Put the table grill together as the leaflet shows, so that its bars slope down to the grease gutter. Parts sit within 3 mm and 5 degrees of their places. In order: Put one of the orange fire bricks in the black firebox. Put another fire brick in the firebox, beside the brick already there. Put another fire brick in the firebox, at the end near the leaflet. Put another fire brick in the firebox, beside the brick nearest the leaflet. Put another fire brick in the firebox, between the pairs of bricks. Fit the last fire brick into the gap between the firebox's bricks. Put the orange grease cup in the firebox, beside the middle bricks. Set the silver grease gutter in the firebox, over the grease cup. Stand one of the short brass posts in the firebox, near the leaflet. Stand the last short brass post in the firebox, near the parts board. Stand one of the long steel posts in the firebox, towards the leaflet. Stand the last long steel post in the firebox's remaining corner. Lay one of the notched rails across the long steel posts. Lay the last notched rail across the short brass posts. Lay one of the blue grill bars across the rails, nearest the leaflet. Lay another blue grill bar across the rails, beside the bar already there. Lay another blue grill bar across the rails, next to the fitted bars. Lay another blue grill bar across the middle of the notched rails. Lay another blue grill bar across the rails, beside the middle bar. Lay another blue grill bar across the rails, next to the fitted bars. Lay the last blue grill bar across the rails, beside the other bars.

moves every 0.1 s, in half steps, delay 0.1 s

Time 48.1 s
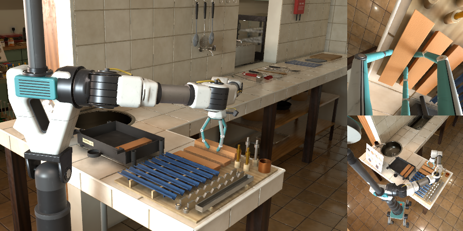C518 R553674675500600500433500426058t500455699i526517698m474517698e535589587

R478392498502480500500t500520497i502487499m498487499
R458380498500472500500t500520497i503488499m497488499
R426398499500464500500t500519497i503489499m496489499
R400430503500458500500i503489499
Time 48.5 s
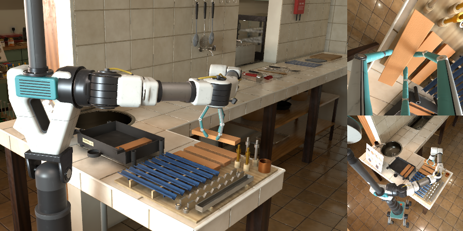C518 R549657675500600500443500418059t500454699i526517698m474517698e537584586

R378462503500454500500i504489499m496489499
R370480503500452500500t500518498m496490499
R366490503500452500500i504490499
R366494503500452500500e490500526
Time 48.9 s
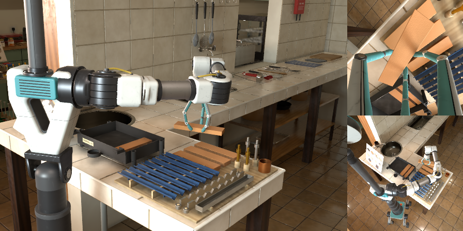C518 R529651676500600501467500406060t500454699i527517698m473517698e537582586

R366494503500452500500
R368494503500452500500
R368496503500452500500
R370494503500454500500
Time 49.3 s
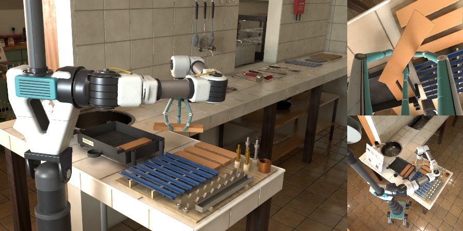C518 R506651677500600500496500400060t500454699i527517698m473517698e534582591

R372494503500454500500
R374494503500454502500
R376494503500452502500
R376494503500452502500
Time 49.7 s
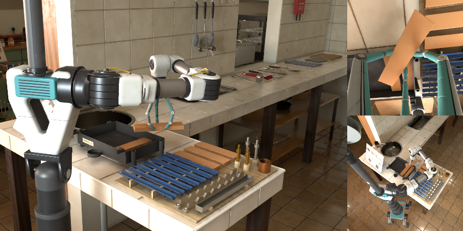C518 R485651678500600500524500403060t500454699i527517698m473517698e530583600

R378494503500452500500
R378494501500454500500e457498558
R380494501500454500500
R382494501502454502500
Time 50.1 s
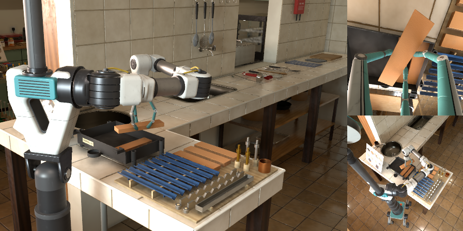C518 R464651679500600500551500414060t500454699i527517698m473517698e522584611

R394498503502456502500
R410506501502464502500
R440520499500474500500
R466530500500484500500
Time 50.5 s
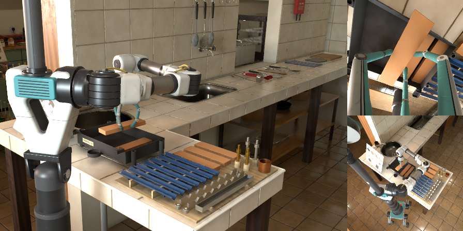C518 R446653680500600500570500429060t500454699i527517698m473517698e514584621

R486526498
hold
hold
R498494498
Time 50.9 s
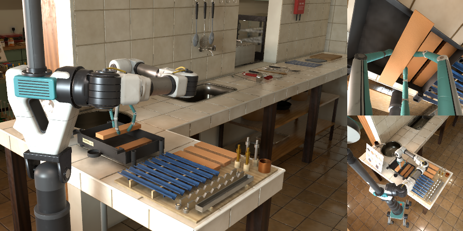C518 R443657680500600500574500433060t500454699i527517698m473517698e511587623

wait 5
R498496498
hold
hold
R494500498500498500500
R492508498
R492530498
